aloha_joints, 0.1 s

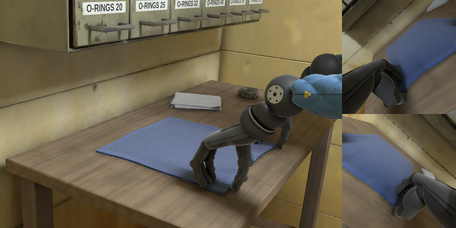R joints -23 19 -10 123 -21 -78 67, 301 -327 848, 0 0 -100, 70 -72 0, 37, tips 17 20 124, 26 74 124, 6 74 124, -15 75 121. L joints 49 -6 -79 54 34 -41 22, 493 -133 849, 0 0 -100, -70 71 0, 39, tips 17 -19 123, 26 -74 125, 6 -74 125, -15 -74 121. Torso joints 495. Camera 791 574 1222, -24 -92 -31, -97 24 5
[0.861, -0.096, -1.374, 0.940, 0.589, -0.723, 0.379, 0.40, 0.017, -0.019, 0.123, 0.026, -0.074, 0.125, 0.006, -0.074, 0.125, -0.015, -0.074, 0.121, -0.405, 0.336, -0.178, 2.142, -0.366, -1.363, 1.165, 0.39, 0.017, 0.020, 0.124, 0.026, 0.074, 0.124, 0.006, 0.074, 0.124, -0.015, 0.075, 0.121, 0.495]

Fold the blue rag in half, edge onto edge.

[0.862, -0.099, -1.374, 0.934, 0.593, -0.723, 0.376, 0.37, 0.017, -0.021, 0.123, 0.026, -0.071, 0.125, 0.006, -0.071, 0.125, -0.015, -0.071, 0.121, -0.402, 0.336, -0.178, 2.133, -0.359, -1.361, 1.165, 0.36, 0.017, 0.022, 0.124, 0.026, 0.071, 0.125, 0.006, 0.071, 0.125, -0.015, 0.072, 0.121, 0.494]
